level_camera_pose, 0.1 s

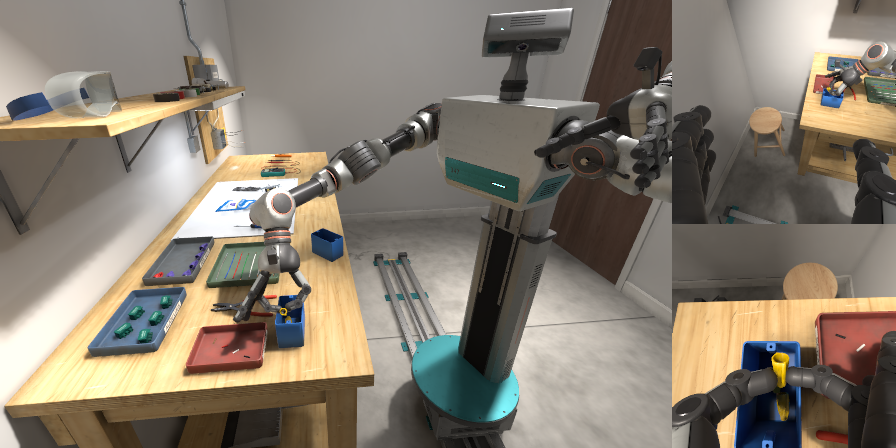R -126 472 538, 8 82 -57, -99 0 -14, 6, tips 0 -15 128, 23 91 139, 0 9 131, -23 83 143. L 378 128 477, -82 50 -29, -28 9 96, 126, tips 0 76 145, 23 -74 147, 0 -74 147, -23 -74 147. Base. Camera 543, -1 44 90, 100 2 0
R469618384508582443401500486006t500500500i500500500m500500500r500500500 L595532369418550471472509596126t500500500i500500500m500500500r500500500 B500500500

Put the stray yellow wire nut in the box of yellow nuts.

R468618384508582443401500486000t500502500m500498499
